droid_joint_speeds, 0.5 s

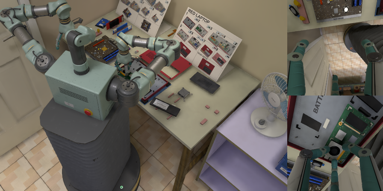R joints 89 16 -97 113 -125 101 89, 399 -13 844, -1 -1 -100, -92 39 0, 41, tips 0 -24 146, 28 13 147, -28 14 147. L joints 116 68 -98 130 -113 118 -67, 348 315 990, 0 0 -100, 0 -100 0, 142, tips 0 82 147, 71 -41 147, -71 -41 147. Torso joints 301. Base. Camera -662 -587 2136, 57 24 -79, 40 -91 1

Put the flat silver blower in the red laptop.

[-0.01, 0.00, 0.00, 0.00, -0.01, 0.00, 0.01, 0.82, 0.000, -0.013, 0.001, 0.014, 0.008, 0.003, -0.013, 0.008, 0.003, 0.00, 0.00, 0.00, 0.00, 0.00, 0.00, 0.00, 0.00, 0.000, 0.000, 0.000, 0.000, 0.000, 0.000, 0.000, 0.000, 0.000, 0.000, 0.000, 0.000, 0.000]
